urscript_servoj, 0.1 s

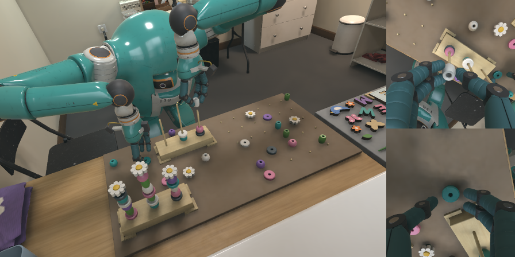R joints 105 95 -69 140 98 -82 -75, 363 -250 52, -2 0 -100, -83 56 2, 38, tips 0 -28 146, 12 27 147, -12 27 147. L joints 144 39 -79 104 -66 89 23, 394 -51 183, 0 0 -100, 30 -95 0, 12, tips 0 15 145, 12 -16 147, -12 -13 146. Torso joints 310. Base. Camera 909 -345 581, -67 35 -65, 55 83 -12
servoj([1.8336, 1.6574, -1.2085, 2.4479, 1.7037, -1.4315, -1.3070]) # right
rq_move(179) # right
set_thumb([0.000, -0.028, 0.146]) # right
set_index([0.012, 0.027, 0.147]) # right
set_middle([-0.012, 0.027, 0.147]) # right
servoj([2.5083, 0.6878, -1.3755, 1.8082, -1.1479, 1.5473, 0.3972]) # left
rq_move(230) # left
set_thumb([0.000, 0.015, 0.145]) # left
set_index([0.012, -0.016, 0.147]) # left
set_middle([-0.012, -0.013, 0.146]) # left
set_torso([0.310])
set_base([0.000, 0.000, 0.0000])

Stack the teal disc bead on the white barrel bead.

servoj([1.7827, 1.6401, -1.2324, 2.4510, 1.6332, -1.3957, -1.2948]) # right
rq_move(201) # right
set_thumb([0.000, -0.022, 0.146]) # right
set_index([0.012, 0.023, 0.147]) # right
set_middle([-0.012, 0.022, 0.147]) # right
servoj([2.4883, 0.6872, -1.3872, 1.8298, -1.1723, 1.5260, 0.4096]) # left
rq_move(255) # left
set_thumb([0.000, 0.011, 0.144]) # left
set_index([0.012, -0.013, 0.146]) # left
set_middle([-0.012, -0.011, 0.145]) # left
